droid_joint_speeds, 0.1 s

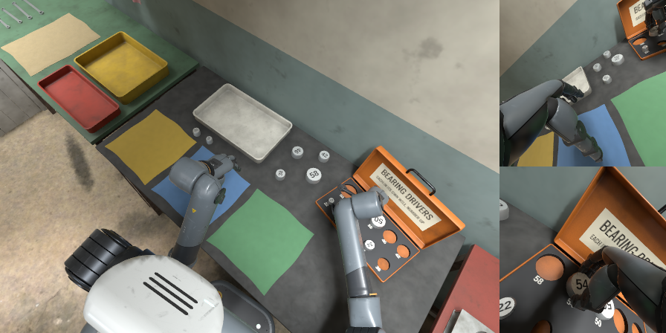R joints 29 30 -34 87 9 -74 59, 662 -217 33, 1 0 -100, 94 -33 1, 43, tips 16 16 123, 26 75 125, 6 76 125, -14 43 56. L joints -3 -9 -16 144 -16 -105 2, 420 200 173, 0 0 -100, -100 0 0, 96, tips 17 13 122, 29 -106 123, 6 -107 125, -18 -107 121. Torso joints 659. Base. Camera 133 -75 977, 40 26 -88, 54 -84 0

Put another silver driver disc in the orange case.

[0.00, 0.00, 0.00, 0.00, 0.00, 0.00, 0.00, 0.62, -0.020, -0.220, 0.040, 0.010, 0.117, 0.018, 0.000, 0.109, 0.041, 0.000, 0.000, 0.000, 0.00, 0.00, 0.00, 0.00, 0.00, 0.00, 0.00, 0.00, 0.000, 0.000, 0.000, 0.000, 0.000, 0.000, 0.000, 0.000, 0.000, 0.000, 0.000, 0.000, 0.000, 0.000, 0.000, 0.00]
